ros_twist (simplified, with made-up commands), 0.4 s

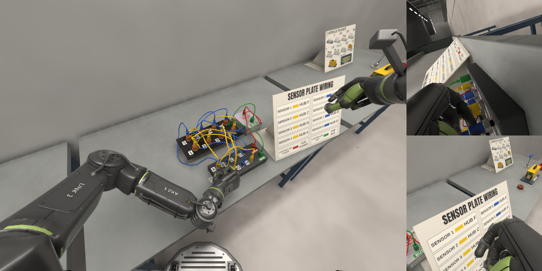R 465 -358 340, 29 36 -88, 77 -64 -1, 13, tips 18 27 106, 18 67 108, 6 43 75, -10 40 66, -21 39 59. L 413 -85 60, 91 12 -41, -13 99 0, 1, tips 18 -35 106, 18 -58 108, 7 -45 63, -10 -43 56, -22 -42 51. Base. Head 0 48. Camera 101 -3 617, 67 0 -74, 0 -100 0

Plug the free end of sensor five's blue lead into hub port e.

right_twist: {linear: {x: -0.001, y: 0.000, z: 0.000}, angular: {x: 0.00, y: 0.00, z: 0.00}}
right_gripper: {position: 0.013}
right_thumb: {thumb_x: 0.000, thumb_y: 0.000, thumb_z: 0.000}
right_index: {index_x: 0.000, index_y: 0.000, index_z: 0.000}
right_middle: {middle_x: 0.000, middle_y: 0.000, middle_z: 0.000}
right_ring: {ring_x: 0.000, ring_y: 0.000, ring_z: 0.000}
right_little: {little_x: 0.000, little_y: 0.000, little_z: 0.000}
left_twist: {linear: {x: -0.001, y: 0.001, z: -0.027}, angular: {x: 0.00, y: 0.00, z: 0.00}}
left_gripper: {position: 0.000}
left_thumb: {thumb_x: 0.000, thumb_y: 0.000, thumb_z: 0.000}
left_index: {index_x: 0.000, index_y: 0.000, index_z: 0.000}
left_middle: {middle_x: 0.000, middle_y: 0.000, middle_z: 0.000}
left_ring: {ring_x: 0.000, ring_y: 0.000, ring_z: 0.000}
left_little: {little_x: 0.000, little_y: 0.000, little_z: 0.000}
cmd_vel: {linear: {x: 0.000, y: 0.000}, angular: {z: 0.000}}
head: {pan: 0.00, tilt: 0.00}
